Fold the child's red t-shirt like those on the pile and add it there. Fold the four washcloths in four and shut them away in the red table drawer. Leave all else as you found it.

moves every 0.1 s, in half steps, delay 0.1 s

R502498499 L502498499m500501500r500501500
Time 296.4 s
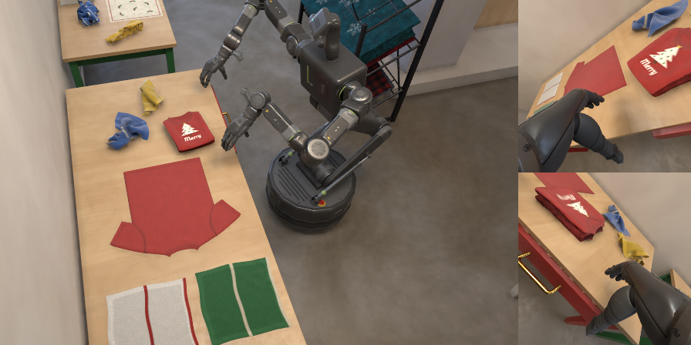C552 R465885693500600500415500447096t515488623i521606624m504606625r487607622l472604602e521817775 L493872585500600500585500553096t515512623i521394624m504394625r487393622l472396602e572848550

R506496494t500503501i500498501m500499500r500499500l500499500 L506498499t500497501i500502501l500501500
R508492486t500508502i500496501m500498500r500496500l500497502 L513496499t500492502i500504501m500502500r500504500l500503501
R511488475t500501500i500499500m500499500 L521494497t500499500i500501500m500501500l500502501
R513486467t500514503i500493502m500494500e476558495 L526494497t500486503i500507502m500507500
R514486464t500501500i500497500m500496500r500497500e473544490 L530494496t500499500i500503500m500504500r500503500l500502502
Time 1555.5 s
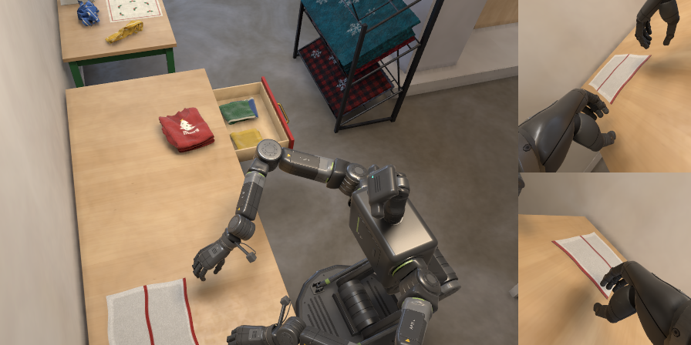C552 R473877430488599492416485448033t515524624i521571625m504573625r487573622l473575609e523824522 L502874372486599503599514494036t515479624i521428625m504428625r487428622l472425609e601810337

R468514500502506496500t500499500i500501500m499500500r500499500 L445520502498480497500t500499500i500501500r500501500l501501500e440506540
R469514499502506496500m500499500r500499500e496504473 L445518502500482496500t500495499i500503500m500502500e441506541
R468512498502504496500i500499500r500499500l500499500e495500468 L445520502500482496500t500501500i500501500m500501500l500501500
R467512499502504496500t500504500r500499500e495504468 L444518500500480496500l500501500
R468514498502504496500t500501500i500499500r500499500e495510468 L447520501498480497500
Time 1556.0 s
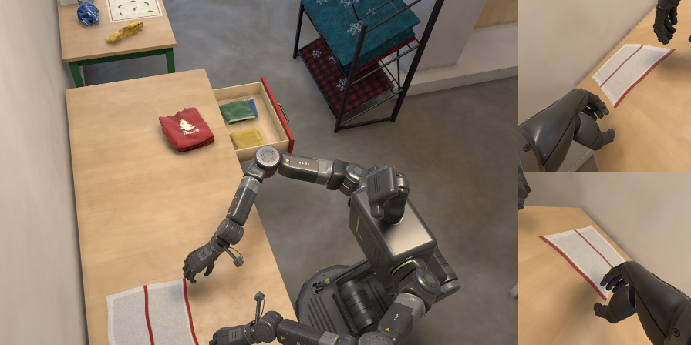C552 R465880430491599495413490451034t515523624i521572625m504571625r487572622l473574609e522825517 L490879372490599500599510508030t515475624i521430625m504429625r487428622l473426609e590812344

R475512501502504496500t500504500i500498500m500499500e496512473 L457514502498484497500
R484506500502504499500t500498500i500500501e497510479 L470510501498488497500
R492502502 L484502500
Ri500501500 L496500500
R502498499500500500500t500499500
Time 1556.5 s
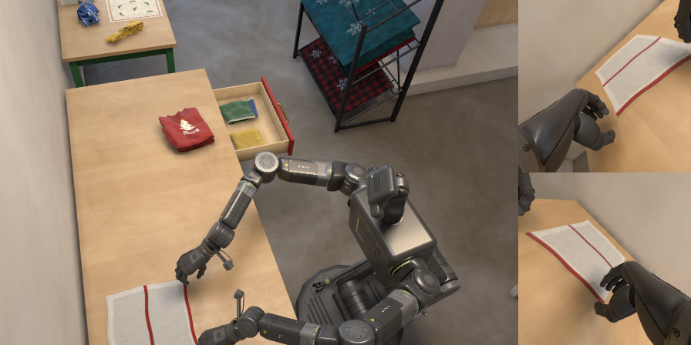C552 R459883430494600497412493454032t515523624i521571626m504570625r487571622l473573609e522827513 L480883372494600498598507520032t515477624i521430625m504429625r487428622l472427609e580815353

hold
hold
hold
hold
R503496501 L504498500
hold
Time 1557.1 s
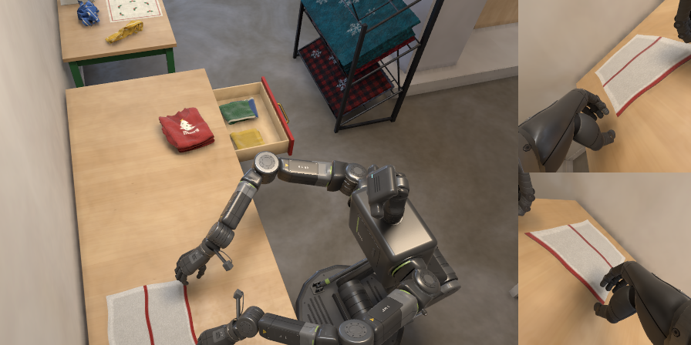C552 R459883429494600497412493454032t515523624i521571625m504570625r487571622l473573609e521827512 L480883372493600498598507520032t515477624i521430625m504429625r487428622l472427609e580815353

hold
L503496501
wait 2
R491508505502500496500 L486508504501500495500
R480520509506500490500 L469520506503500489500
R471528514508500486500 L458528511504500486500
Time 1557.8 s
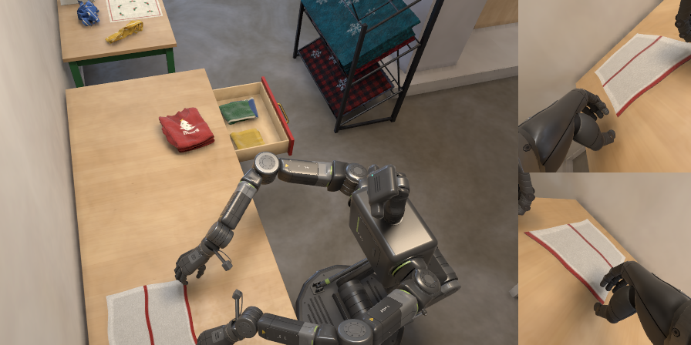C552 R458884430495600498412495454032t515523624i521571625m504570625r487571622l473573609e521827512 L478884372495600499598505520032t515477624i521430625m504429625r487428622l472427609e579816354

R470528515508500486500 L458528508503500485500
R470524513506500487500 L459526510503500485500
R475524512505500488500 L464524510502500487500
R484516509505500493500 L479516508500500493500
hold
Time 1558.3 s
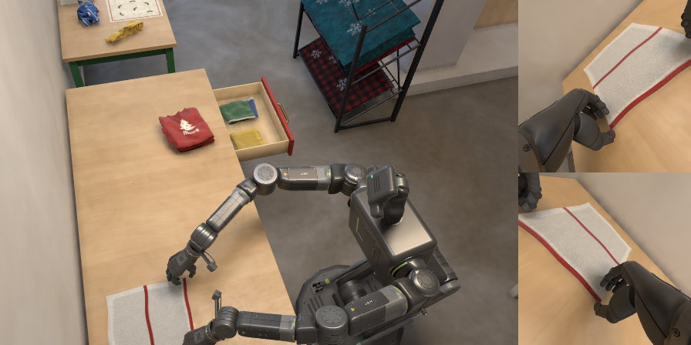C552 R451892434508600504412509454032t515523624i521571625m504570625r487571622l473573609e521833503 L468892375509600502598491520032t515477624i521430625m504429625r487428622l472427609e566830371

hold
hold
hold
hold
R503502501499500498500 L502504499502500499500
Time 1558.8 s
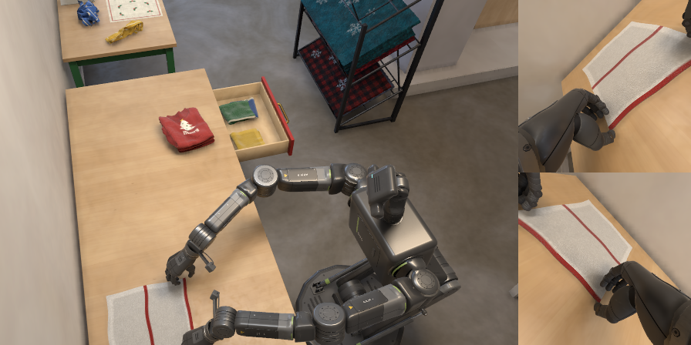C552 R451892434508600504412509454032t515523624i521571625m504570625r487571622l473573609e521833502 L468892374508600501598492520032t515477624i521430625m504429625r487428622l472427609e566830371

R503506501501500497500 L503508501502500496500
R502510499502500496500 L503512501501500495500
R502512499502500496500 L503510501
R503512501502500496500 L504510500500500496500
R503510501502500496500 L504508500
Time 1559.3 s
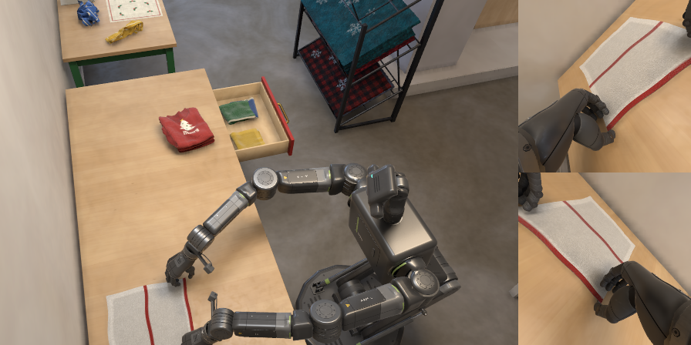C552 R451895434511599505412512454032t515523624i521571625m504570625r487571622l473573609e521835500 L468895374512599502597488520032t515477624i521430625m504429625r487428622l472427609e564834376

R502510499502500496500 L503508501500500496500
R502508499 L503510501501500497500
R503504501501500497500 L505508501501500497500
hold
Li500499500
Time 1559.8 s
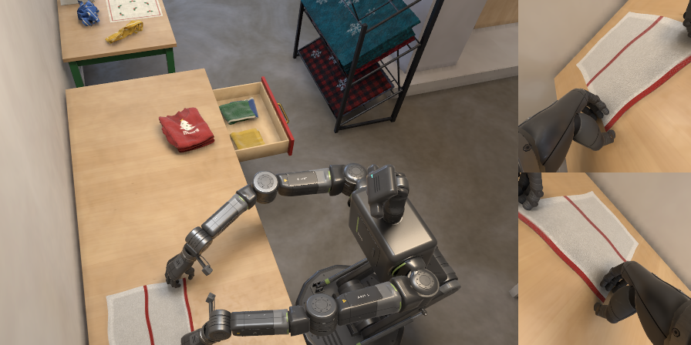C552 R451896434513599506412515454032t515523624i521571625m504570625r487571622l473573609e522836497 L467896374514599503597486520032t515477624i521430625m504430625r487428622l472427609e563837381

hold
Ri500499500m500501500
R504500500 L508500502
R505500501 L510500501502500499500i500499501
R511500503502500499500 L514500504501500497500
R515500505i500500501 L516500504i501499501m500500501
R517500506 L519502505501500497500
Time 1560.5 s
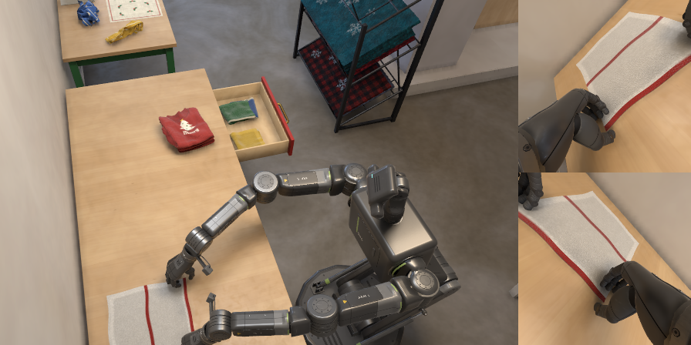C552 R451897434513599507412515454032t515523624i521570625m504570625r487571622l473573609e522836498 L468896374515599503597485520033t515477624i521429626m504429625r487428622l472427609e563837380

R520502507501500497500 L522502506501500497500
R523502507 L525502506
R523502507i500500499 L527504507i500501500m500500499
R524502509 L527504507
R526502508e498492520 L528504509
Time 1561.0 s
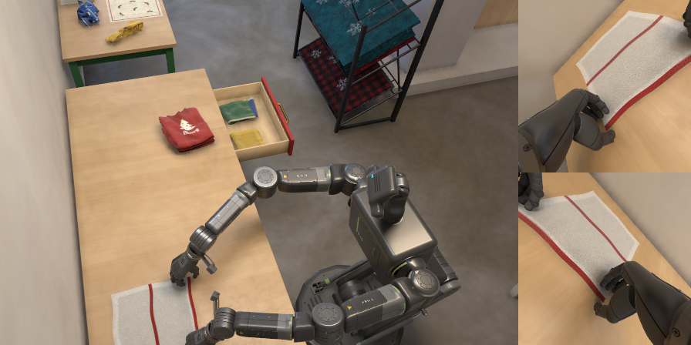C552 R456896435514599507413516454033t515523624i521571626m504571625r487571622l473573609e521835504 L472896376515599503597484520033t515477624i521429626m504429625r487428622l472427609e567832370

R527502510e498490520 L530502508
R528502509 L533502509i500501499
R530500508 L533502509
R530500508i500499500 L535502508
R533500509 L535502508
